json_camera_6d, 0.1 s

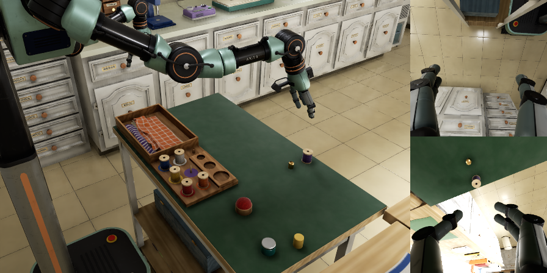R 320 -91 1221, 36 73 58, -21 -54 81, 54, tips 0 -36 145, 12 35 147, -12 35 146. L -270 -341 1707, 2 83 56, -84 32 -44, 126, tips 0 75 145, 12 -74 147, -12 -74 146. Base. Camera 827, -2 -83 -56
{"right": {"position": [0.320, -0.091, 1.221], "rotation": [-0.908, 0.416, 0.039, -0.215, -0.544, 0.811], "gripper": 0.054, "thumb": [0.000, -0.036, 0.145], "index": [0.012, 0.035, 0.147], "middle": [-0.012, 0.035, 0.146]}, "left": {"position": [-0.270, -0.341, 1.707], "rotation": [0.538, 0.465, -0.703, -0.842, 0.317, -0.435], "gripper": 0.126, "thumb": [0.000, 0.075, 0.145], "index": [0.012, -0.074, 0.147], "middle": [-0.012, -0.074, 0.146]}, "base": [0.000, 0.000, 0.000]}

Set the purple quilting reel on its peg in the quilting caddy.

{"right": {"position": [0.341, -0.091, 1.220], "rotation": [-0.893, 0.450, 0.026, -0.245, -0.533, 0.810], "gripper": 0.054, "thumb": [0.000, -0.036, 0.145], "index": [0.012, 0.035, 0.147], "middle": [-0.012, 0.035, 0.146]}, "left": {"position": [-0.270, -0.341, 1.707], "rotation": [0.538, 0.464, -0.703, -0.842, 0.317, -0.436], "gripper": 0.126, "thumb": [0.000, 0.075, 0.145], "index": [0.012, -0.074, 0.147], "middle": [-0.012, -0.074, 0.146]}, "base": [0.000, 0.000, 0.000]}
